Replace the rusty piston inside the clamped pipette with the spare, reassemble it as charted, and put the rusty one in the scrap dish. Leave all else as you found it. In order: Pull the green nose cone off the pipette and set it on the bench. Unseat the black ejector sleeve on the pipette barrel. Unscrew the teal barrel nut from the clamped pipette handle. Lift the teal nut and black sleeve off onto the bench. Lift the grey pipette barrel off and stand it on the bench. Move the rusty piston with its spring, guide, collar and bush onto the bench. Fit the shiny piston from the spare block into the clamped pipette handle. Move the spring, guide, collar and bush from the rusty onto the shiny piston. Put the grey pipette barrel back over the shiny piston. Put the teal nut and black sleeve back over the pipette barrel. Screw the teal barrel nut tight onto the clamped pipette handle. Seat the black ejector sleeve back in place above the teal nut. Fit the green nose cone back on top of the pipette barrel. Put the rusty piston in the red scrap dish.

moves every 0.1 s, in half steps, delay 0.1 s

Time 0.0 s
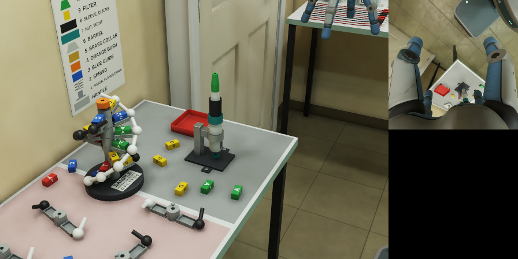C531 R590601548500600500444500417160t500407658i593500658m500593658r407500658e658545535

hold
B500500502
B500500509
B500500519
B500500528
B500500536
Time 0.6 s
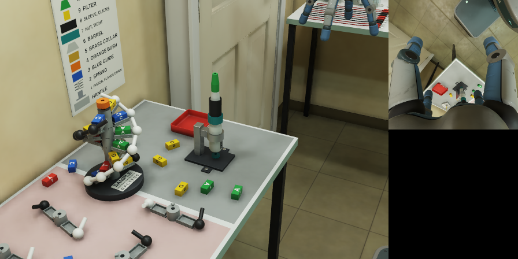C531 R588601545500600500447500415160t500407658i593500658m500593658r407500658e657545535

R498500499 B500500543
B500500550
B500500557
R501498498 B500500563
B500500568
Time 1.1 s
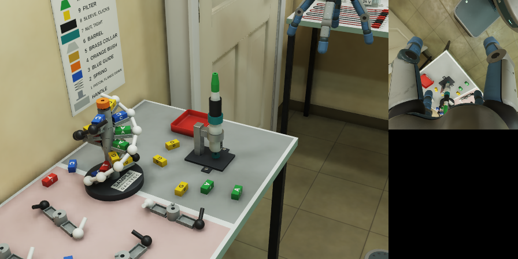C531 R578601525500600500464500407160t500407658i593500658m500593658r407500658e648545529

B500500572
R500500500 B500500575
B500500578
B500500579
B500500580
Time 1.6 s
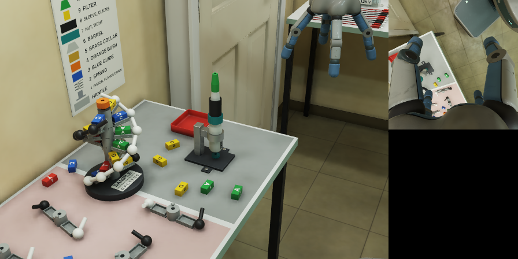C531 R570601494500600500492500400160t500407658i593500658m500593658r407500658e637545518

B500500579
B500500578
B500500575
B500500572
R500500500 B500500567
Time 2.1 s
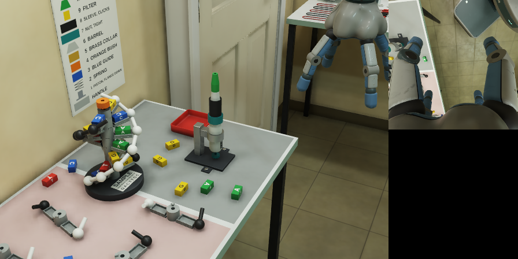C531 R572601460500600500522500402160t500407658i593500658m500593658r407500658e629545503

B500500561
B500500555
B500500549
B500500541
B500500533
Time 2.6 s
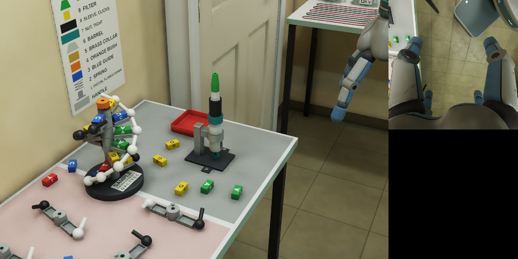C531 R580601437500600500543500410160t500407658i593500658m500593658r407500658e626545490

R499500502 B500500525
B500500516
R499500502 B500500507
B504500499
B512500493
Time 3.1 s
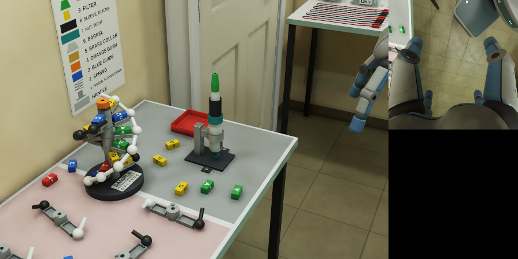C531 R584601430500600500549500413160t500407658i593500658m500593658r407500658e625545485

B523500487
B533499481
B543499475
R497502501 B550499472
R497502501 B556498469
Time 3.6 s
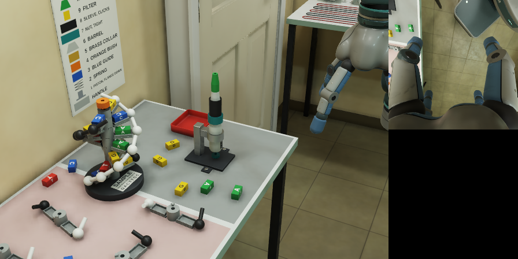C531 R565601429500600500543500410160t500407658i593500658m500593658r407500658e613545482

B561498466
B564498466
B565498466
B564498466
B560498468
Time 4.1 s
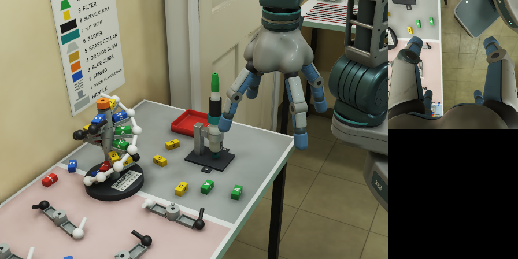C531 R527601430500600500530500405160t500407658i593500658m500593658r407500658e582545476

B555498470
B549499474
B541499479
B532499483
B522499488
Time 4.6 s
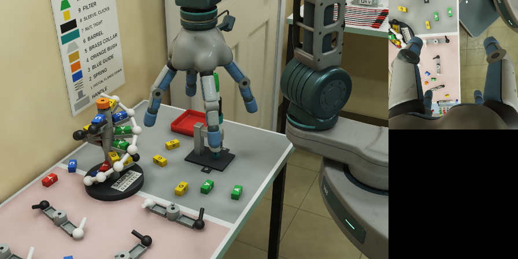C531 R497601434500600500520500402160t500407658i593500658m500593658r407500658e555545474

B511500495
hold
hold
hold
R498500499
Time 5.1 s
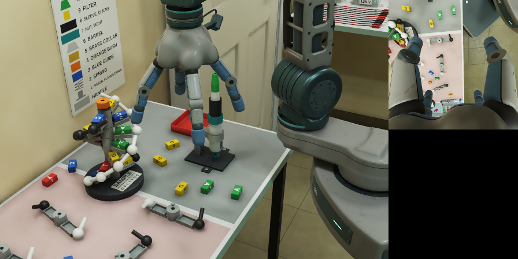C531 R493601435500600500519500402160t500407658i593500658m500593658r407500658e550545474

hold
hold
R501500503t500501500i499500500m500499500r501500500
R505500522500506500500t500512500i488500500m500488500r512500500
R509500544500514500500
R515500572500522500500t500511499i489500499m500489499r511500499e532500538
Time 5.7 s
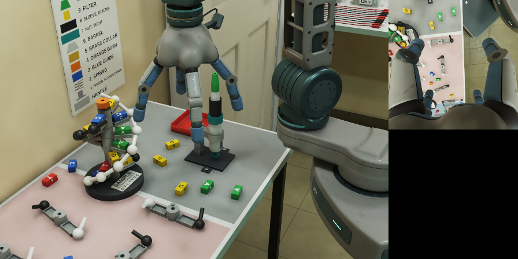C531 R493601438500600500516500401154t500414658i587500658m500587658r413500658e551545475

R519500591500528500500t500511499i490500499m500490499r510500499e540500548
R522500605500532500500t500512500i489500500m500489500r511500500e545500549
R522500605500532500500t500512500i488500500m500488500r512500500e546500542
R521500602500532500500t500513500i488500500m500488500r512500500e544500536
R521500602501532498500t500512500i488500500m500488500r512500500e541500529
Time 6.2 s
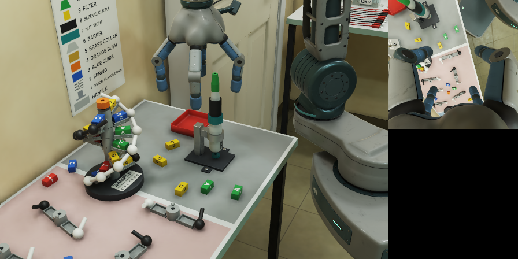C531 R498601464500600500489500401119t500432657i570500658m500570658r430500658e562545487

R520500604501532498500t500512500i488500500m500488500r512500500e537500524
R520500604500532500500t500512500i488500500m500488500r512500500e535502520
R522498605500534500500t500512500i488500500m500488500r512500500
R523498604501534498500t500512500i488500500m500488500r512500500
R521496600503532499500t500512500i488500500m500488500r512500500
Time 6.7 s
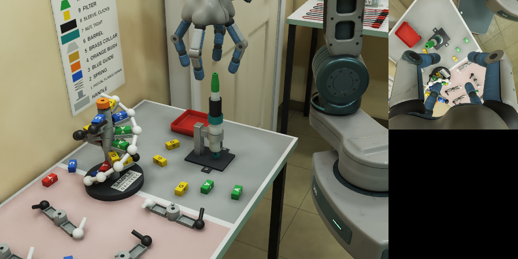C531 R504602492500600499459499409082t500452657i552500658m500553658r447500658e572545493

R518496596502528501500t500512500i488500500m500488500r512500500
R516496578502524501500t500510500i488500500m500488500r512500500
R509496552503516499500t500505500i489500500m500489500r511500500
R503496524501508498500t500503500i494500500m500494500r506500500
Ri498500499m500498499r502500499
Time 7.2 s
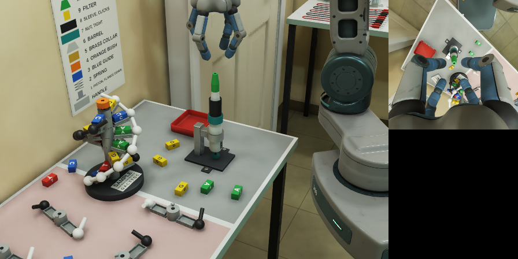C531 R508602512500600500441500419050t500466657i535500658m500535658r465500658e575545497

R500496500t500508498i490500497m500490497r510500497
Rt500501500i498500500m500498500r502500500
hold
Rt500496501
hold
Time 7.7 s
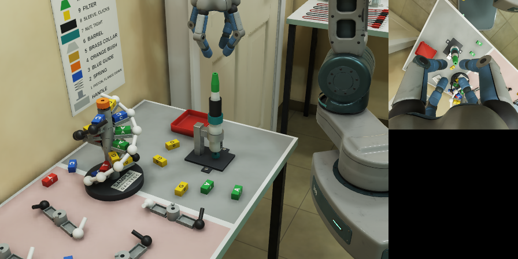C531 R508601512500600500441500420043t500469657i531500657m500531657r469500657e575545496

hold
R498498499
hold
R499500497
hold
hold
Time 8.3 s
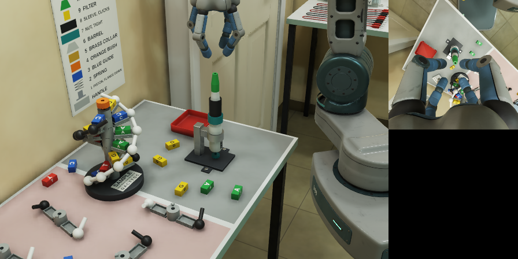C531 R508601512500600500441500420046t500467657i532500657m500532657r468500657e574545495

hold
Re509500501
hold
Re513502502
Re513502502
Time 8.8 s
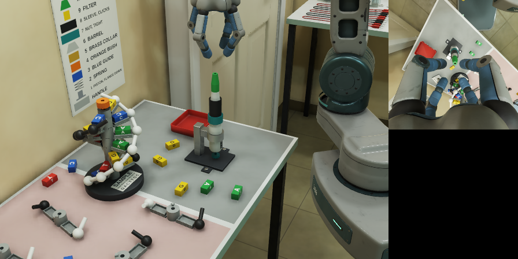C531 R508601512500600500441500420046t500467657i532500657m500532657r468500657e575545496

hold
R502504497
R499520494
R500540493
R502552494502500501500
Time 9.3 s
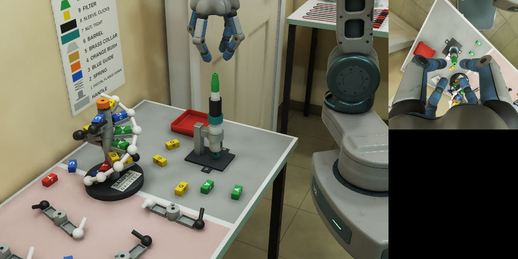C531 R508605511501600499440500420046t500467657i532500657m500532657r468500657e577545496

R501560498
R500564500
R500558500
R500544500
R500528500
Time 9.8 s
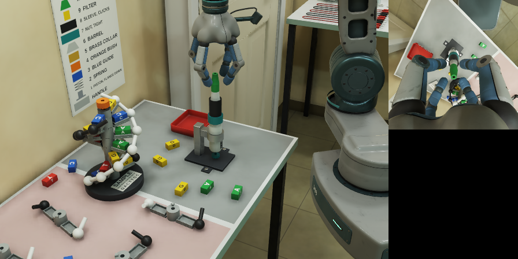C531 R508620511500600500441500420046t500467657i532500657m500532657r468500657e578545496

hold
hold
hold
R500500500t500505500i495500500m500495500r505500500
hold
Rt500505500i495500500m500495500r505500500
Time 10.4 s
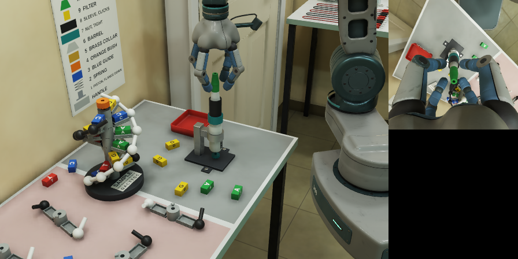C531 R508623511500600500441500420044t500468658i531500657m500531657r469500657e578545496

Rt500505500i495500500m500495500r505500500
Rt500505500i495500500m500495500r505500500
Rt500505500i495500500m500495500r505500500
Rt500505500i495500500m500495500r505500500
Rt500505500i495500500m500495500r505500500
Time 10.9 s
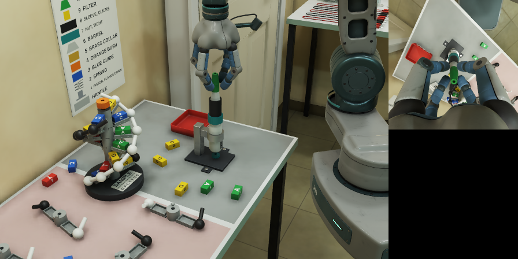C531 R508623511500600500441500420028t500477658i523500657m500523657r477500657e578545496

Rt500505500i495500500m500495500r505500500
Rt500505500i495500500m500495500r505500500
Rt500505500i495500500m500500499r505500500
Rt500503499i496500498m500495498r505500498
Rt500511493i482500489m500480489r518500489
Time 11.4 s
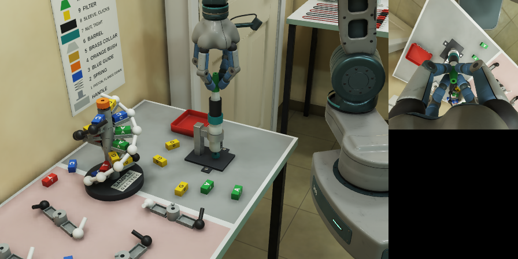C531 R508623510500600500441500420017t500483658i518500658m500519658r482500658e578545496

Rt500519488i470500480m500468480r531500480
Rt500523485i465500475m500464475r535500475
Rt500522486i466500476
hold
Rt500521487
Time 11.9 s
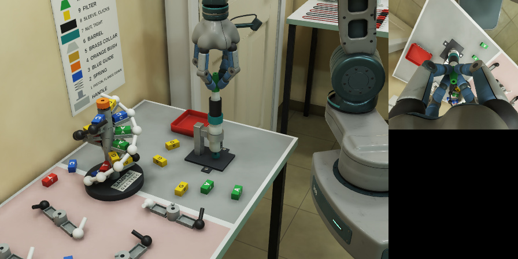C531 R508623511500600500441500420013t500485656i516500657m500518657r484500657e578545496

hold
R500494500
R500482500
R500470500
R500468500
R500468500
R500470500
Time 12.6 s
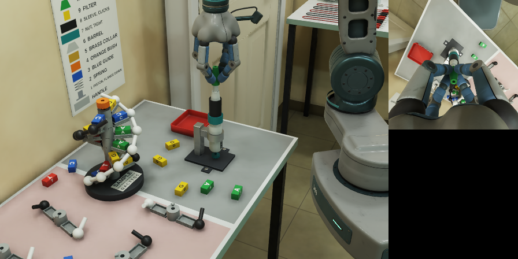C531 R508618511500600500441500420013t500485656i516500657m500517657r484500657e578545495

R507472500
R527474499500502500500
R552480498500504500500
R582490496500506500500
R596506496500508500500
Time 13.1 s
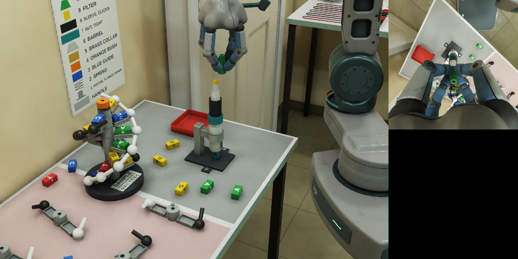C531 R514611510500600500439500420013t500485656i516500657m500517657r484500657e584545494

R590526497500508500500
R570552498498506499500
R544580498499506497500
R523600498499508497500
R507608500500508500500
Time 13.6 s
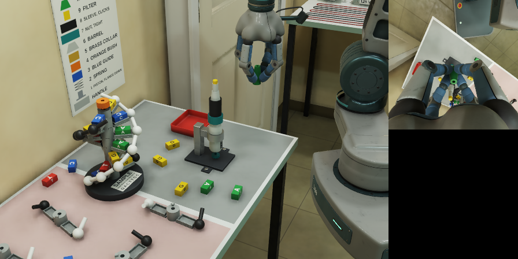C531 R534621510500600500434500425013t500485656i516500657m500517657r484500657e603546491

R502610501500508500500t500520488i467501476r534501476
R500610500500508500500i467501476r534501476
R500610500500508500500i467501476r534501475
R500610500502508501500i467501476r534501475e436508525
R499606502501508503500i467501476r534501475e432518527
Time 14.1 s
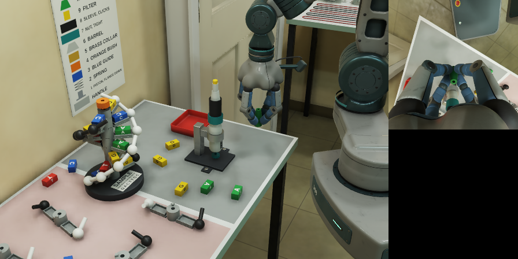C531 R535651510501600500429500430013t500485656i516500657m500517657r484500657e592545494

R501596498501506503500i467501476r534501475e434524521
R496578499i467502476r534502475e441520516
R497554501i467502476r534502475e458516513
R502530501i467502476r534502476e475510510
R500514500i467502476r534502476e489504505
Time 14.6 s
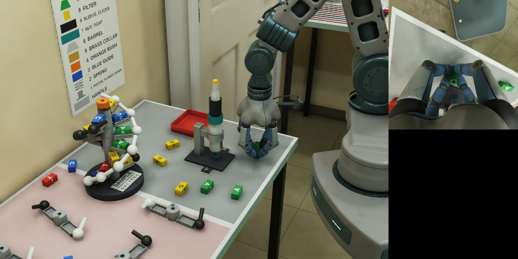C531 R535674510500600500426500433013t500485656i516500657m500517657r484500657e575550499

Ri467502476r534502476e498502499
Ri467502476r534502476
Ri467502476r534502475
R500500500i467502476r534502475
Ri467502476r534502476
Ri467502476r534502476
Ri467502476r534502476
Rt500514492i475502484m500474484r525502484
R498500499t500504498i492501496m500492496r508501496
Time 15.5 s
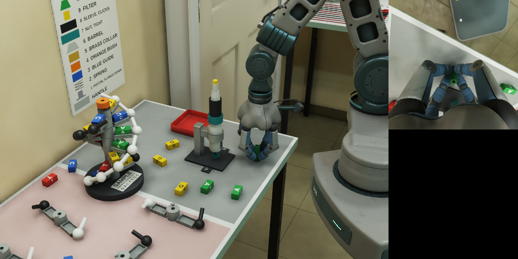C531 R535675510500600500426500433013t500485656i516500657m500517657r484500657e574550499

Rt500499500i501500500m500501500r499500500
Rt500497500i503500500m500503500r497500500
Rt500495500i505500500m500505500r495500500
Rt500481500i519500500m500518500r482500500
Rm500516500
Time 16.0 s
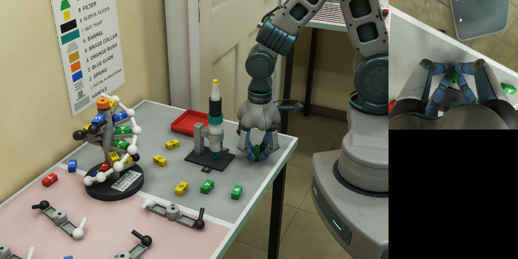C531 R535675510500600500426500433023t500480657i521500657m500522657r479500657e574550499

Ri512500500m500511500r488500500
Rt500496501
Rr499500500
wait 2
Re505506496
hold
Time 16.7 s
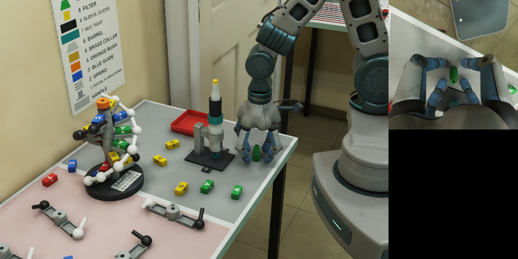C531 R535675510500600500426500433053t500464658i535500657m500536657r464500657e574550499

R501502498
R500504500
R500504500
R500504500
R500504500
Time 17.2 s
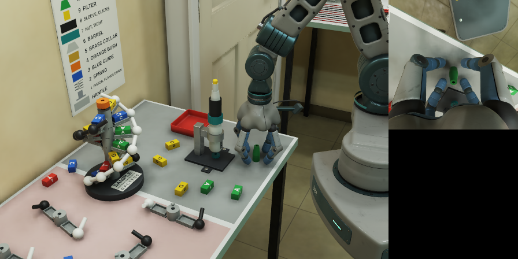C531 R535676510500600500426500433053t500464658i535500657m500536657r464500657e574551499

R500504500
R500504500
R500504500
R500504500
R500504500
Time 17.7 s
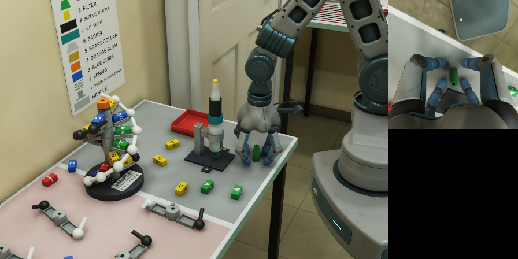C531 R535677510500600500426500433053t500464658i535500657m500536657r464500657e573552499

R500504500
R500500500
hold
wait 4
R500480500t500500499
R500456500
